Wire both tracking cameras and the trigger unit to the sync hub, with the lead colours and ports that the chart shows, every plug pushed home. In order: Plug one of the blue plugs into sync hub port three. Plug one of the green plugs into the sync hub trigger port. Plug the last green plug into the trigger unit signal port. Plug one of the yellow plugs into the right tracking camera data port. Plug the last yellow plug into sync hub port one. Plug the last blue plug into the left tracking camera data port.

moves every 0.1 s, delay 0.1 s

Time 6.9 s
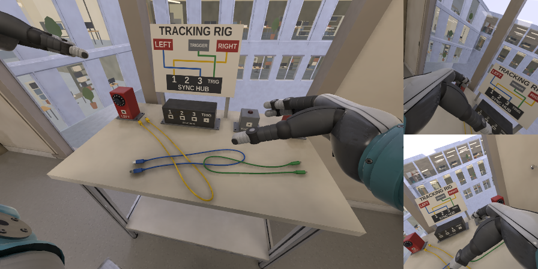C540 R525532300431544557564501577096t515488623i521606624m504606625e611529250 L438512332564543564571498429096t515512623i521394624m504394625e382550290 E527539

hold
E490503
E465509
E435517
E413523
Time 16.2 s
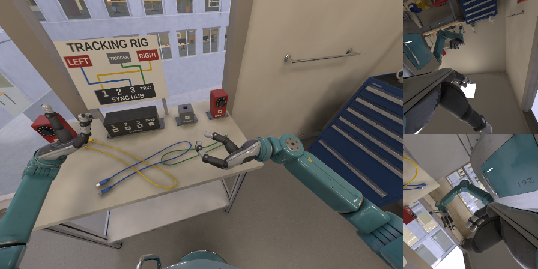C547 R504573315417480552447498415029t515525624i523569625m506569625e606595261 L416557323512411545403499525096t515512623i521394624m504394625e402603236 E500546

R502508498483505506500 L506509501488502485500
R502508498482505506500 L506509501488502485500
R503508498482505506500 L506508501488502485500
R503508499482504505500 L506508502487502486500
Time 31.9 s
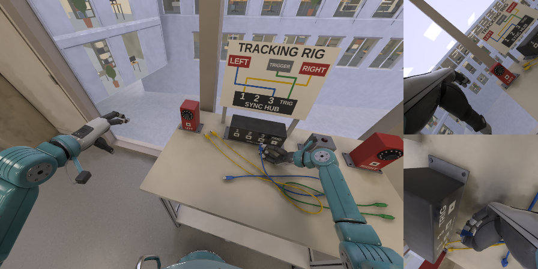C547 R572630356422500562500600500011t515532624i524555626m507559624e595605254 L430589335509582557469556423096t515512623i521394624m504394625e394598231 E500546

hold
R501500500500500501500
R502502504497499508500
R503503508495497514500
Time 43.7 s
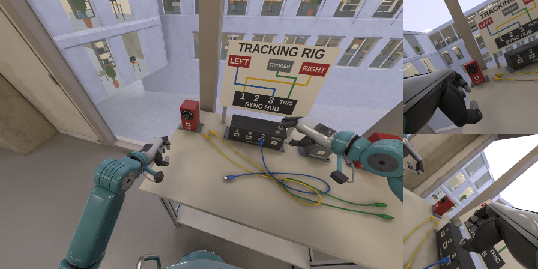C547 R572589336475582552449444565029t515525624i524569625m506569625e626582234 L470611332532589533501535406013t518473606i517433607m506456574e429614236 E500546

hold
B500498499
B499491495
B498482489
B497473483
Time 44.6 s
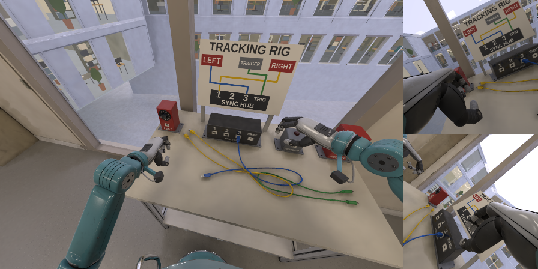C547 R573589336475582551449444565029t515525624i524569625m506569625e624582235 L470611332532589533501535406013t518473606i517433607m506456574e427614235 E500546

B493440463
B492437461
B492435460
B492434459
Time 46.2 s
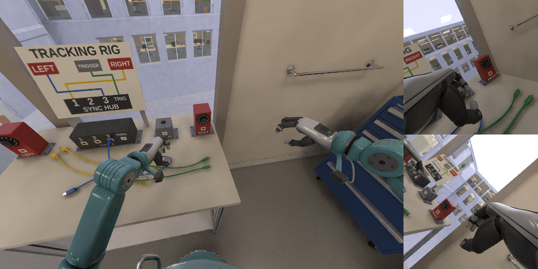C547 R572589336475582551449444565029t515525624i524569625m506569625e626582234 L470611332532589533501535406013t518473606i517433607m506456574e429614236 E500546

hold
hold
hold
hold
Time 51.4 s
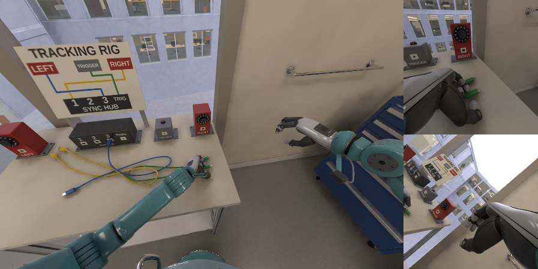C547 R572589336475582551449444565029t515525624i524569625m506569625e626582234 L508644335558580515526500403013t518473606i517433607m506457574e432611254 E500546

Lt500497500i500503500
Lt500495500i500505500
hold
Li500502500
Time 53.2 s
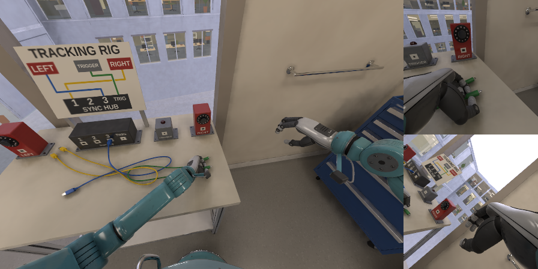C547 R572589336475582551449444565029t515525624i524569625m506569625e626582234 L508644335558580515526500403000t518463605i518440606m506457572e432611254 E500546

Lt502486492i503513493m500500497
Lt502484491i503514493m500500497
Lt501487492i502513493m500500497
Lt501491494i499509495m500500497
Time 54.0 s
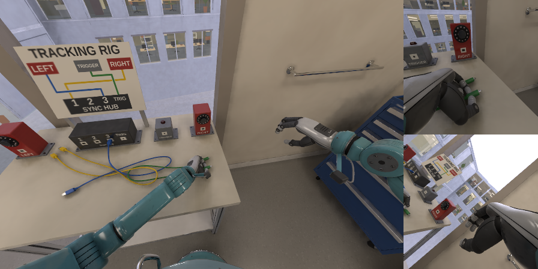C547 R572589336475582551449444565029t515525624i524569625m506569625e626582234 L508644335558580515526500403000t518462605i518440607m506457564e432611254 E500546

L500499500t501491495i501508497m500499498
L500495500t501490495
L500490500i502509496
L499485500500498500500t501489494i502510495m500499499
L497480500500496500500
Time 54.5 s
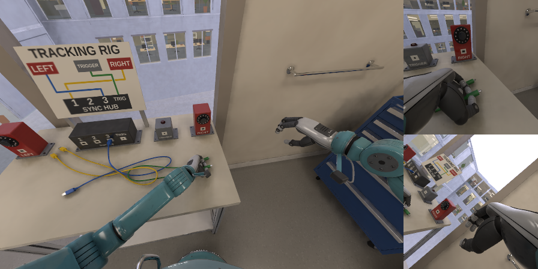C547 R572589336475582551449444565029t515525624i524569625m506569625e626582234 L508641335558580515526500403000t518462605i518440607m506456563e432611254 E500546

L489475501499492500500t502488493i502511494
L478473501499487501500e495499501
L465480502499483501500t501487492i502512494e489499498
L455490504499481501500t502485490i503514492e487501492
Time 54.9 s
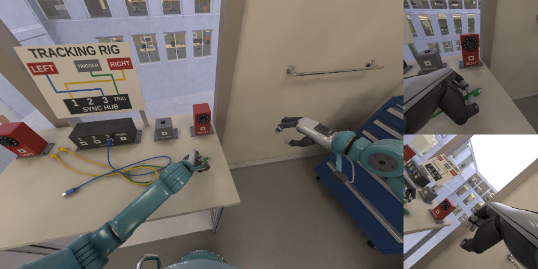C547 R572589336475582551449444565029t515525624i524569625m506569625e626582234 L500630335555580523540499408000t519462605i519440607m506455562e430611253 E500546

L450495504499481501500t502483489i503516491
L449496504499481501500t502481487i504518489
L449497504499481501500t502480487
L450497504499480501500i504519489e490499493
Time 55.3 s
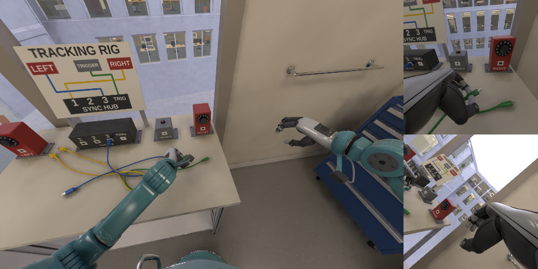C547 R572589336475582551449444565029t515525624i524569625m506569625e626582234 L481628337547581535562498421000t519462605i518441607m506455562e426611249 E500546

L450497505499480501500
L450496505499481501500
L450497504498481501500
L450497504499481501500e493498501
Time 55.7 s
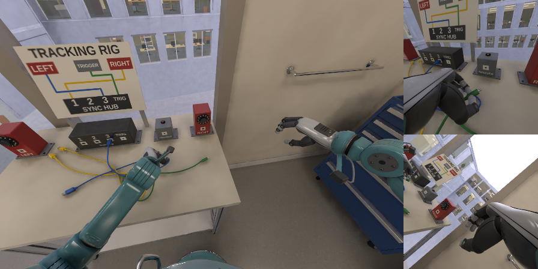C547 R572589336475582551449444565029t515525624i524569625m506569625e626582234 L456626339533582547584497445000t519461605i518441607m506455562e422611246 E500546

L450496505499480502500e492497503
L450496506499480502500e494496505
L450497505499481501500e496497506
L450497505499481501500e496497508
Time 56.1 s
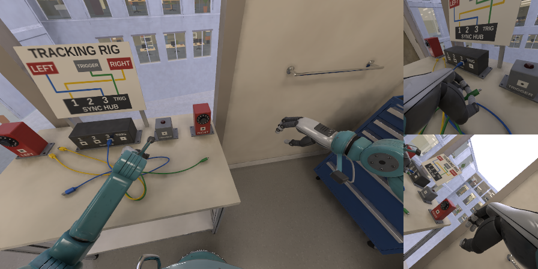C547 R572589336475582551449444565029t515525624i524569625m506569625e626582234 L434625342517583553596498472000t519461605i518441607m506455562e419610247 E500546

L450497507499481501500e496496511
L453500510499481501500e498495515
L464511516499481501500e506495521
L477519523499483501500
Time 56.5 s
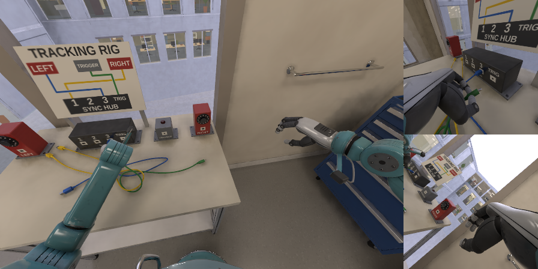C547 R572589336475582551449444565029t515525624i524569625m506569625e626582234 L414624344503584554600498497000t519461605i518441607m506455562e418608251 E500546

L488518525499487501500
L495512523499491501500
L498506518500495501500
L499502513
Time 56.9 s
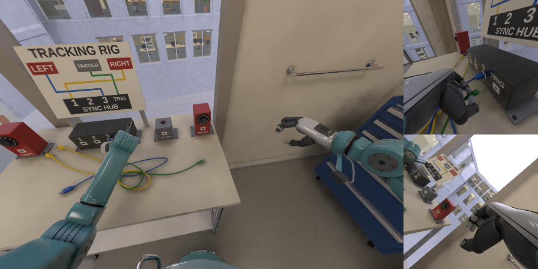C547 R572589336475582551449444565029t515525624i524569625m506569625e626582234 L407631354491585552598499517000t519461605i518441607m506455562e423606263 E500546

hold
L501500502
hold
hold
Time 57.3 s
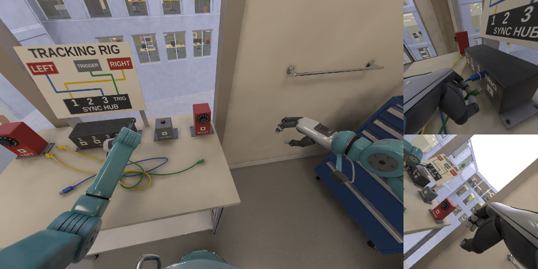C547 R572589336475582551449444565029t515525624i524569625m506569625e626582234 L406632357490585552598500519000t519461605i518441607m506455562e425604266 E500546

hold
hold
hold
hold
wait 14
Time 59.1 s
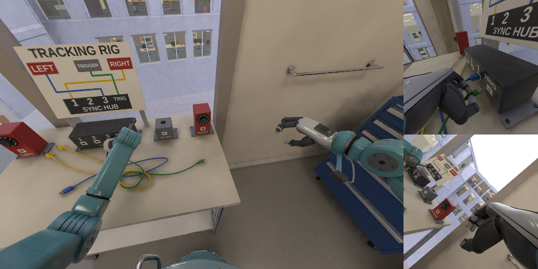C547 R572589336475582551449444565029t515525624i524569625m506569625e626582234 L406632357490585552598500519000t519461605i518441607m506455562e425604266 E500546

hold
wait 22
L500500500494500499500
L501500500487500498500
L502499501484500497500
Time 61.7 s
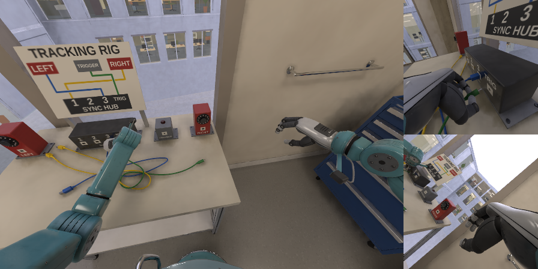C547 R572589336475582551449444565029t515525624i524569625m506569625e626582234 L406632357491587549598500519000t519461605i518441607m506455562e425604267 E500546

L502500502485500497500
L500500503489499498500
L499500503492499499500
L500500502496500499500
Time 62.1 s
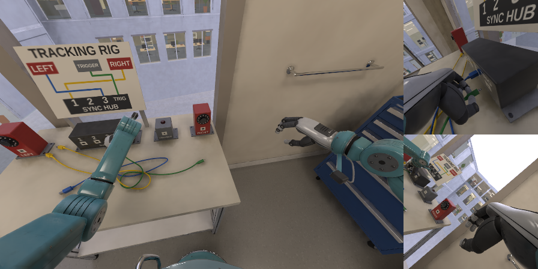C547 R572589336475582551449444565029t515525624i524569625m506569625e626582234 L407632357494595530598500519000t519461605i518441607m506455562e427599276 E500546

hold
hold
hold
hold
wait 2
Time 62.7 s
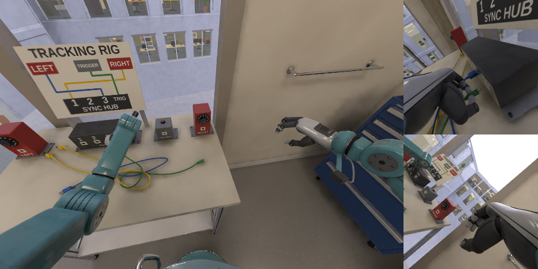C547 R572589336475582551449444565029t515525624i524569625m506569625e626582234 L407632358495596527598500519000t519461605i518441607m506455562e427597277 E500546

hold
hold
hold
hold
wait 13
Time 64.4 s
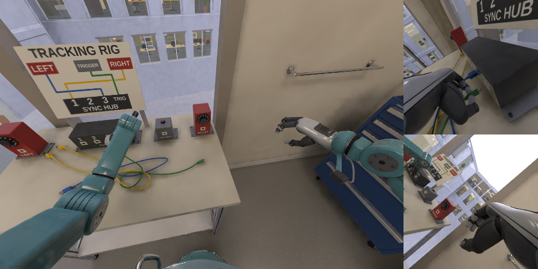C547 R572589336475582551449444565029t515525624i524569625m506569625e626582234 L407632358495596527598500519000t519461605i518441607m506455562e427597277 E500546

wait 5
L499500503502501501500
L498500507503503502500t501481486i504519487
L498500507
L499499505501501500500
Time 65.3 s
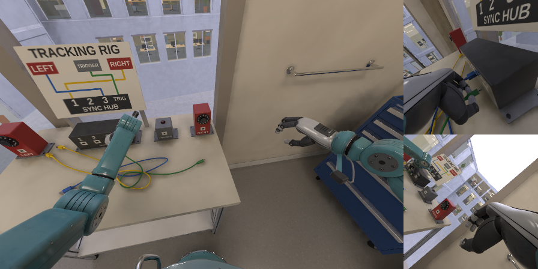C547 R572589336475582551449444565029t515525624i524569625m506569625e626582234 L407632359494595529598501518000t518461605i518441607m506455562e427597277 E500546

L499499504
L499500504
L499500505
L500500504
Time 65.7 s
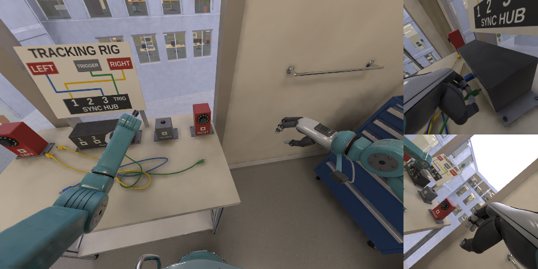C547 R572589336475582551449444565029t515525624i524569625m506569625e626582234 L406632361494595530599500517000t518461605i519441607m506455562e427596279 E500546

L500499503
hold
hold
hold
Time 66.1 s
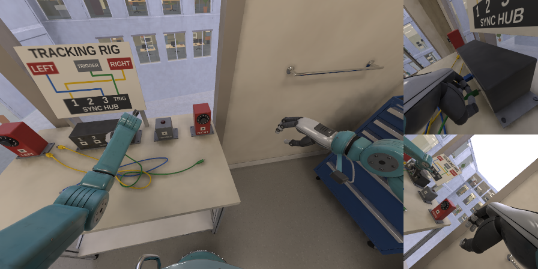C547 R572589336475582551449444565029t515525624i524569625m506569625e626582234 L406632362494595530599500517000t517461605i519441607m506455562e428596279 E500546

L500498505
L501498508
L500497511
L500498512
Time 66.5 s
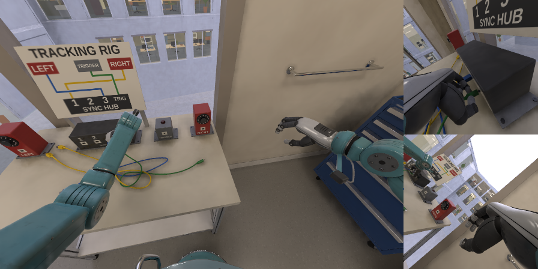C547 R572589336475582551449444565029t515525624i524569625m506569625e626582234 L406632363494595530598500517000t517461605i519440607m506455562e428595281 E500546

L500498511
Lt505481487
hold
hold
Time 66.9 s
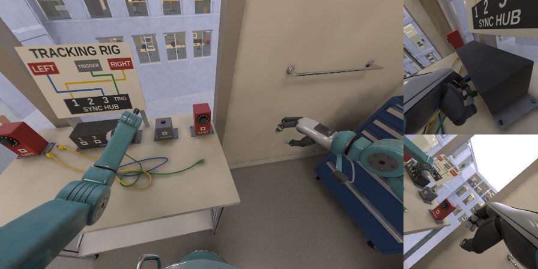C547 R572589336475582552449444565029t515525624i524569625m506569625e626582234 L406632365494595530598500518000t515461605i518440607m506455562e429594282 E500546

hold
hold
L500498502t504485491i503515491
L500499499500500500500t502495498i501506498
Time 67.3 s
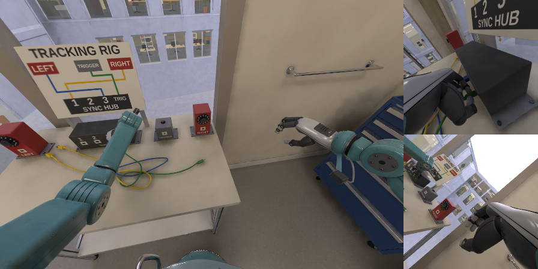C547 R572589336475582551449444565029t515525624i524569625m506569625e626582234 L406632365494595530598500518000t515461605i518440607m506455562e428594282 E500546

L500499499t499500500i501500500
Lt499501499i500499500
Lt499502499i500498499
L500499499t500502500
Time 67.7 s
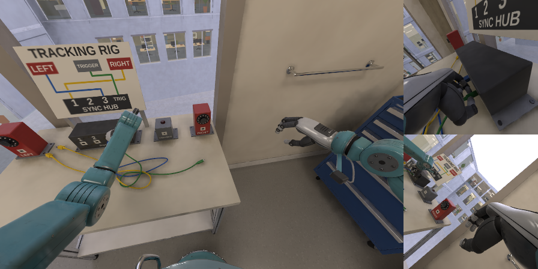C547 R572589336475582551449444565029t515525624i524569625m506569625e626582234 L405632364494595530598500518001t515463606i519439608m506455562e428594281 E500546

L500494498t500507500i499495500m500501502
L500487496t501509501i499494500m500501506e494500498
L501478493t502508502i499496501m500500507e492500498
L503470490500501500500t502504501i500499500m500500506
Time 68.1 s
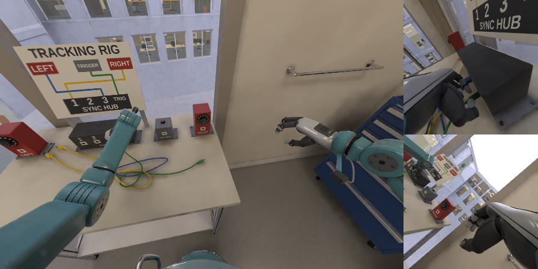C547 R572589336475582551449444565029t515525624i524569625m506569625e626582234 L406629363494595530598500518009t515469605i518434608m506456564e427594281 E500546

L507465489502507499500m500500506
L514466489503513498500m500501505
L527478488504516498500
L538493487504517498500
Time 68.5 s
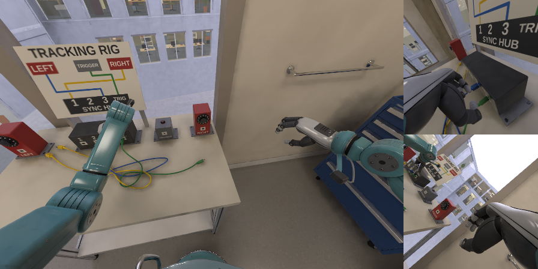C547 R572589336475582551449444565029t515525624i524569625m506569625e626582234 L409615359499594533600499508013t517473606i518433608m506456573e423596278 E500546

L543502486504517498500e503515480
L543505486504517497500e503514480
L543506486504517497500e504513480
L544506487504517497500e505512481
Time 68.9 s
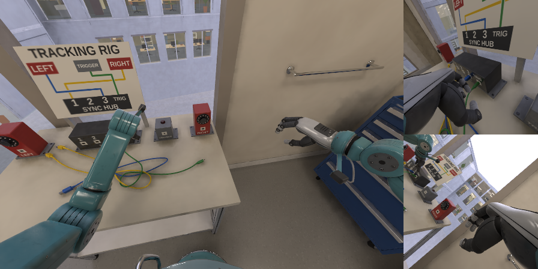C547 R572589336475582551449444565029t515525624i524569625m506569625e626582234 L430614353512591538598496479013t517473606i518433608m506457574e425604267 E500546

L544506487504517497500e504511482
L544506487504517497500e504510483
L544506487505517497500e504508483
L543506487505517498500e503507484
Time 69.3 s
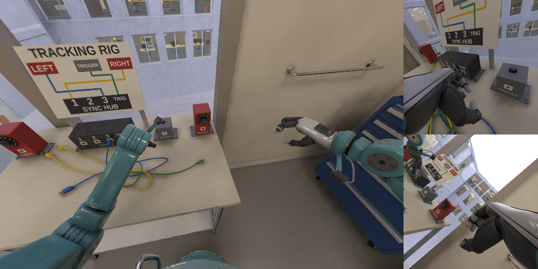C547 R572589336475582551449444565029t515525624i524569625m506569625e626582234 L449617347525588539589495454013t517473606i518433608m506457574e427608259 E500546

L543506487504517498500e503506486
L543506487504518497500e503506488
L544506487504518497500e502505489
L543507487504517497500e502504490
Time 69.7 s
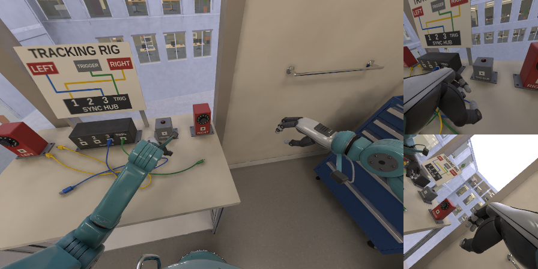C547 R572589336475582551449444565029t515525624i524569625m506569625e626582234 L466619342537585538576496435013t517473606i518433608m506457574e428610255 E500546

L541511489505517497500e501503490
L537518492505517497500e498502490
L525524497504514498500e493501492
L514526500503511498500
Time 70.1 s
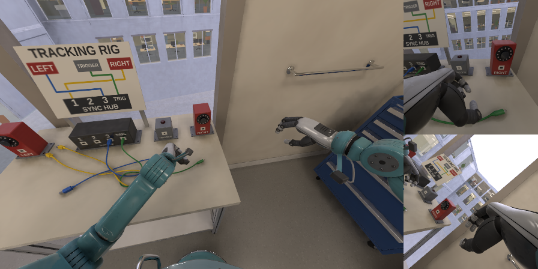C547 R572589336475582551449444565029t515525624i524569625m506569625e626582234 L486625338550581532555499416013t517473606i518433608m506457574e428611251 E500546

L505517501
L501505501500502499500
L499501500500501500500
L499500500
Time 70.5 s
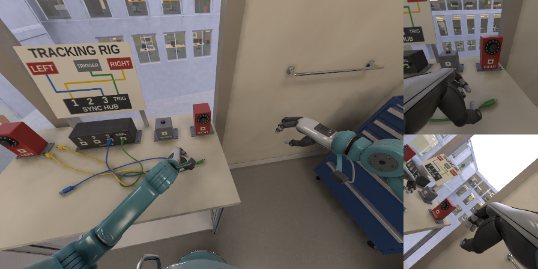C547 R572589336475582551449444565029t515525624i524569625m506569625e626582234 L489630338553579529548500412013t517473606i518433608m506457574e426611250 E500546

L502501501
L515503509500501499500
L527508515500502499500e515497519
L525516514501502499500e509495519
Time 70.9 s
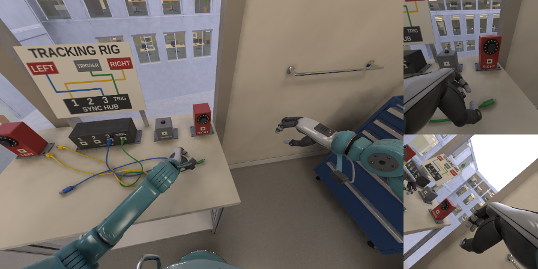C547 R572589336475582551449444565029t515525624i524569625m506569625e626582234 L491631339554579529547500412013t517473606i518433608m506457574e429611251 E500546

L516522509501502499500e506497510
L508522504e505500502
L504518502
L501514501
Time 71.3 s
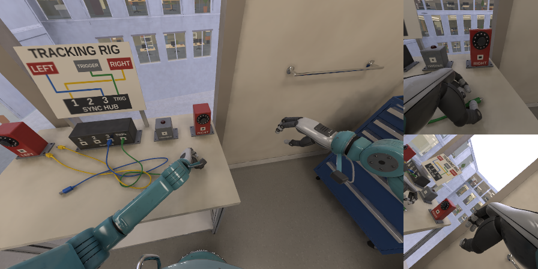C547 R572589336475582551449444565029t515525624i524569625m506569625e626582234 L500640344555578528545500411013t517473606i518433608m506457574e433610256 E500546

L500510500
L500505500
hold
hold
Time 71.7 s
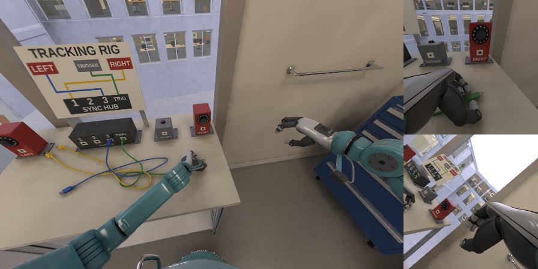C547 R572589336475582551449444565029t515525624i524569625m506569625e626582234 L500644344555578528545500411013t517473606i518433608m506457574e433611256 E500546

Lt501501500
Lt501495500i500505500
hold
Lt500496500i500505500
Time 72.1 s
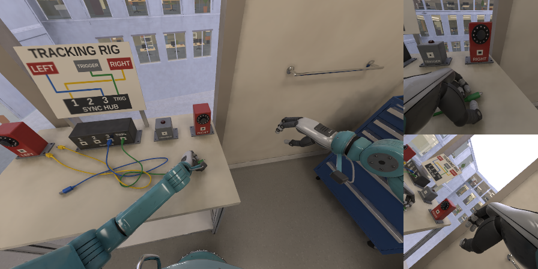C547 R572589336475582551449444565029t515525624i524569625m506569625e626582234 L500644344555578528545500411010t518471606i518435608m506457574e433611255 E500546

Lt500498500i501505500
Lt500501500i501505500
Lt500504500i501505500
Li500505500
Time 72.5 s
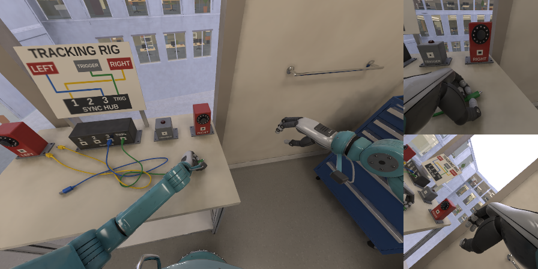C547 R572589336475582551449444565029t515525624i524569625m506569625e626582234 L500644344555578528545500411005t518468606i518440608m506457574e433611255 E500546

Li500505500
Li500505500
Lt500499500i500501500
Lt501490497i502507495m500500499
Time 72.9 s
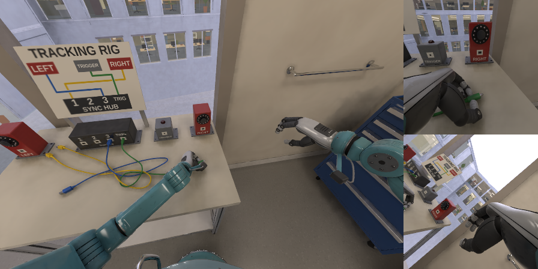C547 R572589336475582551449444565029t515525624i524569625m506569625e626582234 L500644344555578528545500411006t518472606i519446608m506457574e433611255 E500546

Lt501483493i503512491m500500497
Lt501487495i502510493
Lt501488495i502513493m500500497
Lt501489494i503514492m500500497
